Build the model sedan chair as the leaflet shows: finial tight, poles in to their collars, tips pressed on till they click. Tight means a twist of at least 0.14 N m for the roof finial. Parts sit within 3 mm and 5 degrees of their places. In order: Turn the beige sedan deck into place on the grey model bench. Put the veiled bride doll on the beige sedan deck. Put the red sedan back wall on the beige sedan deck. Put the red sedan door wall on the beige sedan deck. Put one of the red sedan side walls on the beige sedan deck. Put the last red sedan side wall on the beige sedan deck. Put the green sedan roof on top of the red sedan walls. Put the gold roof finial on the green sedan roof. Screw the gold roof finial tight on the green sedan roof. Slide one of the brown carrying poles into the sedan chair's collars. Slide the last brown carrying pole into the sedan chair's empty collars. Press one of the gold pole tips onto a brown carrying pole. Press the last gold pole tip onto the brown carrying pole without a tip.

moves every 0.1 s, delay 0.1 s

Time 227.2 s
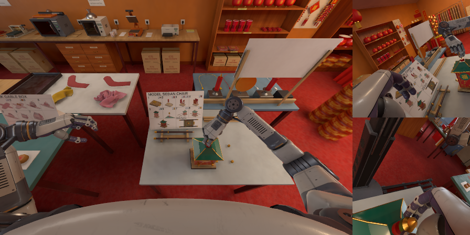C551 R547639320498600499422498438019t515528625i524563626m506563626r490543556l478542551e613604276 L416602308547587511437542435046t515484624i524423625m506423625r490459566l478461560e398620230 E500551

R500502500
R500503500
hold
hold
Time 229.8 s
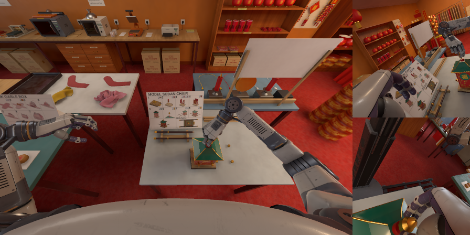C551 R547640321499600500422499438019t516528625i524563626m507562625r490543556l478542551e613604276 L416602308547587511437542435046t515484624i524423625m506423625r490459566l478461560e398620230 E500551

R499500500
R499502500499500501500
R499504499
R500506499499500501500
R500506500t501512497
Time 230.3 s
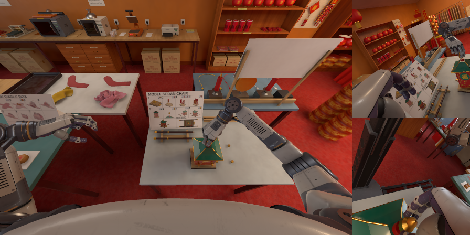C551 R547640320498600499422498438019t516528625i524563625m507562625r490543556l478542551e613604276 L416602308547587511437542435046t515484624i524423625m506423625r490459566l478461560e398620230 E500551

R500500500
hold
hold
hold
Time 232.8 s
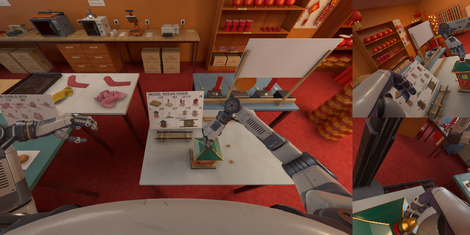C551 R547641320500600499422499438019t516528625i524563625m507562626r490543556l478542551e613605276 L416602308547587511437542435046t515484624i524423625m506423625r490459566l478461560e398620230 E500551

R500504500
hold
hold
R500501500500511500500t502514496m499496498
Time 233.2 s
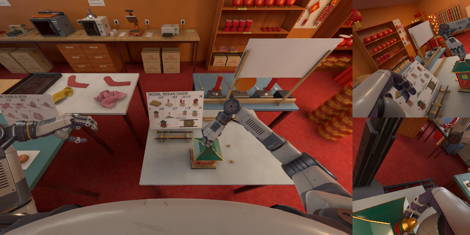C551 R547642320500600499422499438019t516528625i524563625m507562626r490543556l478542551e612605276 L416602308547587511437542435046t515484624i524423625m506423625r490459566l478461560e398620230 E500551

R500501500500523500500t502515496i498490497m499495498
R501501500501539499500
R501501500501550499500t503515496
R501501500501557500500
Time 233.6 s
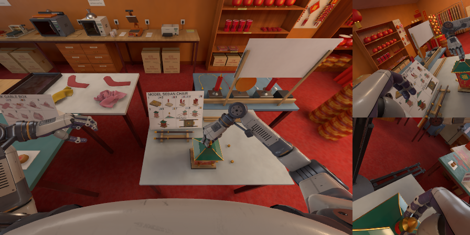C551 R547643320500600500405500468019t515528624i524563625m506562625r490543556l478542551e616605270 L416602308547587511437542435046t515484624i524423625m506423625r490459566l478461560e398620230 E500551

R501501500501559500500
R501501500501559500500e509506457
R500501500501558500500
R500501500501559500500e484525464
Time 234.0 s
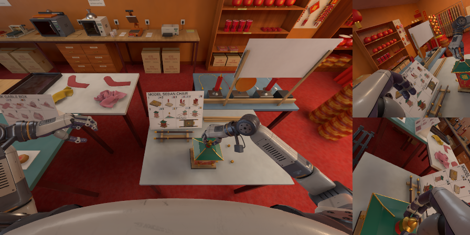C551 R548643321501600500410501544019t515528624i524563625m506562625r490543556l478542551e623606254 L416602308547587511437542435046t515484624i524423625m506423625r490459566l478461560e398620230 E500551

R499501500501559500500
R499501500501560500500
R499501500501559500500
R499501500501559500500
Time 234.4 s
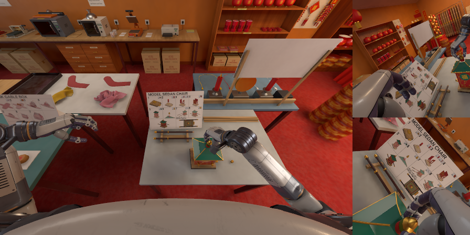C551 R548643321500600500476500597019t515528624i524563625m506562625r490543556l478542551e608622241 L416602309547587511437542435046t515484624i524423625m506423625r490459566l478461560e398620230 E500551

R499501500500557500500
R499501500500549500500
R499501500500535499500t503511498i499492498m500497499
R499501501500509499500t501504499i499497499m500499499
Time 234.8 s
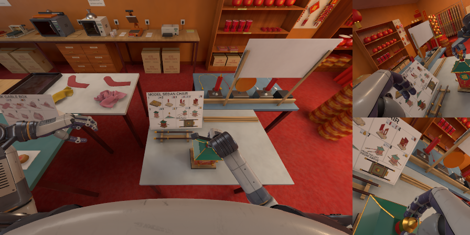C551 R548643320500600501538500592019t515528625i524563625m506562625r490543556l478542551e586632240 L416602308547587511437542435046t515484624i524423625m506423625r490459566l478461560e398620230 E500551

R500501501499483499500t500499500i500501500m500501500
R501502500499458499500t500497500i500504500m500503500
R501502500499443500500t500495500i500505500m500506500
R500500499500435500500t500493500i500509500m500510500r500498504l501498502
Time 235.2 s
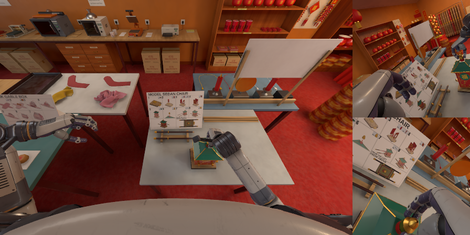C551 R548643321501600500507500600024t515526625i524565626m506564625r490543556l478542551e593630240 L416602308547587511437542435046t515484624i524423625m506423625r490459566l478461560e398620230 E500551

R499499500500433501500t500496500i500507500m500509500r500499503l500499503
R500499500500434501500i500504500m500505500r500498507l501498506
R500499501499435502500t500501500m500501500
R501498501499436502500m500499500r500500504l500500503e520470537
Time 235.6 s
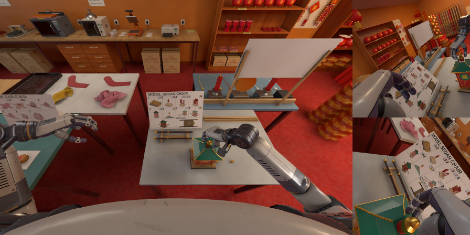C551 R547644320502600500427502569037t515521625i524573626m506573625r490541561l479540556e619612245 L416602309547587511437542435046t515484624i524423625m506423625r490459566l478461560e398620230 E500551

R501498501499437502500r500500502l500500502
R500499501500436501500r500500502l500500502
R499499501500435501500t500505500i500496500m500497500r500499502
R499499501499442501500t500506500i500494500m500495500
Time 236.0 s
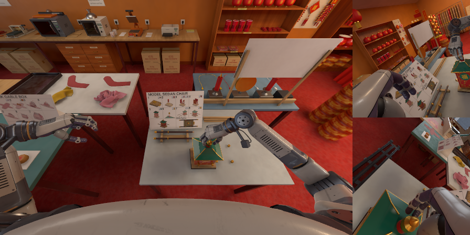C551 R548643320501600501402501481034t515522625i524572626m506572625r490541565l479539559e620604265 L416602308547588511437542435046t515484624i524423625m506423625r490459566l478461560e398620230 E500551

R499499501499455501500t500506500
R500499500499473500500t500505500i500494500m500495500
R500499500500488500500t500505500i500494500m500495500
Rt500500499i500494500m500495500
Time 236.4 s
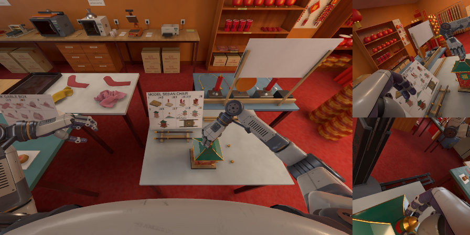C552 R548643320500600500418500442023t515528625i524566626m506567625r490540566l479540559e615603274 L416602308547587511437542435046t515484624i524423625m506423625r490459566l478461560e398620230 E500551

Rt500500499i499499499m500495500
R500500500t500505499i499496499m500499500
Rt501513498i499495499m500499499r500500499l500500499
Rt501515497i499493499m500498499r500500497l501500497
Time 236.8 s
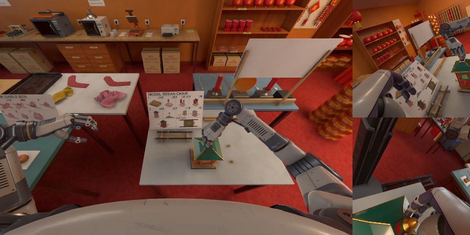C551 R548643321500600500419500442021t515527625i524564626m506563626r490540566l479540559e615603275 L416602308547587511437542435046t515484624i524423625m506423625r490459566l478461560e398620230 E500551

R500500500500504500500i499493498m500497498
R500500499500516500500t501512497m500496498r500500497
R500500499500531500500r500500497l500500498
R500500499500548499500l500500498
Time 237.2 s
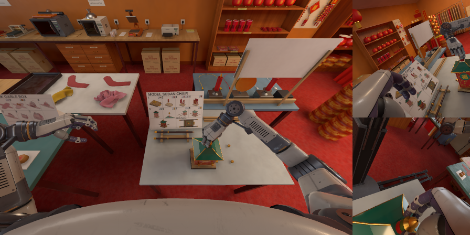C551 R548643320500600500412500453019t514529625i524564626m506564625r490540562l479540556e616603273 L416602308547587511437542435046t515484624i524423625m506423625r490459566l478461560e398620230 E500551

R500500499500560499500t503513497r500500497l500500498e521502454
R500499499500564500500t504514496i498492498m500495498r500501497l500501498
R500499500501564501500t504516495i498491497m500494498l500501498
R499499500501563500500r500501498l500501498e498515461
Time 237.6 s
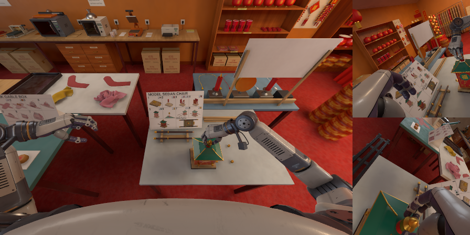C551 R548643320501600499404502528019t513530625i524564626m506564625r490540559l479540554e623604258 L416602308547587511437542435046t515484624i524423625m506423625r490459566l478461560e398620230 E500551

R498500500501564500500r500501498l500501498
R498499500501565500500t504516496
R499499501502567499500e445550478
R500499501501568499500t505516496r499501499
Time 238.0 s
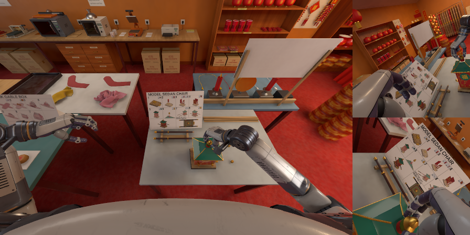C551 R547643320500600499457501590019t513530624i524564626m506563625r490541557l478541551e618613245 L416602308547587511437542435046t515484624i524423625m506423625r490459566l478461560e398620230 E500551

R499499500501566499500
R499499500501554499500
R499499500500537498500t503511497i499493498m500496498r500501500
R500499500500509499500t501503499i500498499m500499499r501500500
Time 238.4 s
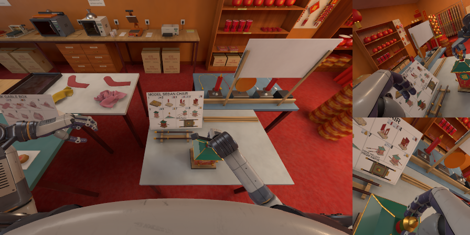C551 R548643320499600500534500594019t514530625i524564626m506563625r490542556l478542551e593630241 L416602308547587511437542435046t515484624i524423625m506423625r490459566l478461560e398620230 E500551

R500500500499482499500t500499500i500501500m500501500
R501500500499456499500t500497500i500503500m500504500r500499500e554477498
R501500500499441500500t499494500i500505500m500506500
R500500500500434501500t500491499i499508499m500510500r500498503l501498503
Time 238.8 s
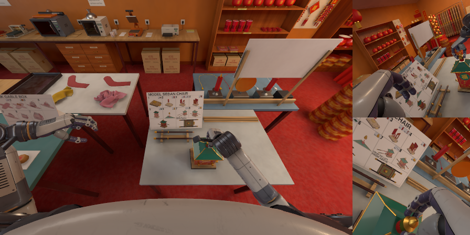C551 R548643321501600499504501600024t515527625i524567626m506566625r490542556l478541551e597628241 L416602308547587511437542435046t515484624i524423625m506423625r490459566l478461560e398620230 E500551

R500500500500434501500t500494500i499505500m500506501r500499506l501498505
R500499500500434501500t501498500m500502501r500500505l501498505
R500499500499436501500m500499500r500500503l500499502e533459531
R501499501499436502500i500499500r500500502l500500502
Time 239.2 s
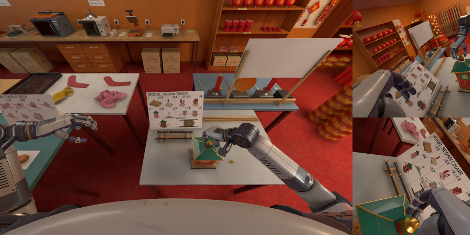C551 R547643320502600500426502567037t515521625i523573626m506573626r490541562l479539556e621609247 L416602308547587511437542435046t515484624i524423625m506423625r490459566l478461560e398620230 E500551

R500500501499436502500r500500502l500500502e497489540
R500499501499435502500r500500502
R499500500499435501500t500506500i500495500m500496500r500500503l500500502
R499499501499444501500i500494500l500500502
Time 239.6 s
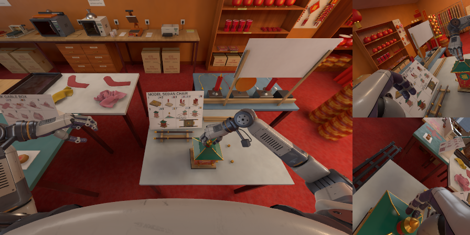C551 R548643320501600500401501490035t515521625i523572626m506572625r490540564l479539558e623603262 L416602308547588511437542435046t515484624i524423625m506423625r490459566l478461560e398620230 E500551

R499499500499456501500m500495500
R500499500499474500500t500505500i500494500m500495500
Rt500505500i500494500m500495500
Rt500500499i500494500m500495500
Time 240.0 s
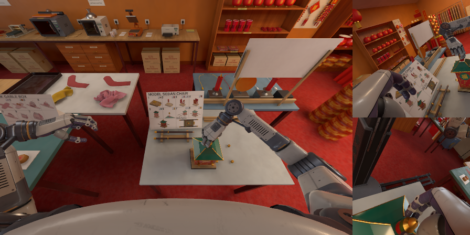C552 R548642320500600500419500442023t515527625i523565626m506566625r490540566l479539560e616602275 L416602308547587511437542435046t515484624i524423625m506423625r490459566l478461560e398620230 E500551

Rt500503499i500498499m500499500
Rt501510498i500497499m500498499r500500499l500500499
Rt501516496i499495498m500497498r500500497l501500497
R500500500500506500500t501517496i499493498m500495498
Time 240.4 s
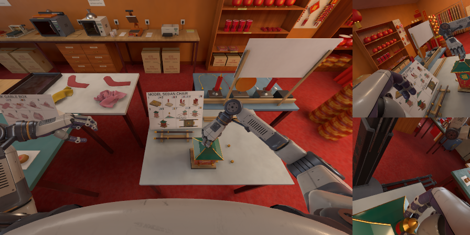C551 R548643320501600500419500442021t515528625i524564626m506565625r490540565l478539559e615602276 L416602308547587511437542435046t515484624i524423625m506423625r490459566l478461560e398620230 E500551

R499500499500517500500i499491497m500493497r500500497
R500500499500533500500r500500497l501500497
R500501499500550500500t502515496
R500501500501560500500i498493498r500500497
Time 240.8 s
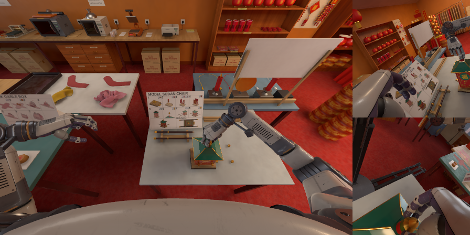C551 R548643320501600499405501468019t514529624i525563625m506564625r491540562l479539556e618603271 L416602308547587511437542435046t515484624i524423625m506423625r490459566l478461560e398620230 E500551

R500501499501564500500t503515496r499500497l500500498e520500452
R499500499501564500500e504515452
R499501500501564500500e488528454
R499501500501565500500t504515496i498492498r500501498l500501498
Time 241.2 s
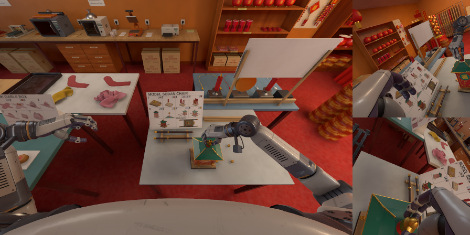C551 R547643320500600499418501557019t514529624i524563625m506564625r490540559l479539553e623607250 L416602308547587511437542435046t515484624i524423625m506423625r490459566l478461560e398620230 E500551

R499500500501566500500e457545469
R499500500501567500500
R500501501500568499500
R500500501500564499500r500502499l500501499
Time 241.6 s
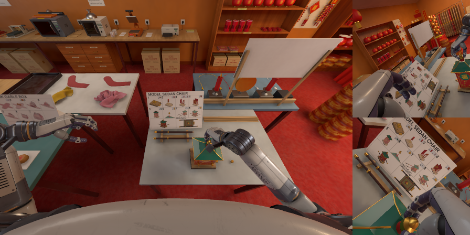C551 R547643320499600500481500598019t515529625i524563626m506564625r490541557l479540552e610620241 L416602308547587511437542435046t515484624i524423625m506423625r490459566l478461560e398620230 E500551

R499500500500553499500
R499500500500534499500t502510498i499495499m500496499r500501500l500501500
R500500500500506499500t500502500i500499500m500499500r500499501l500499501
R501501500499478499500t500498500i500501500m500501500
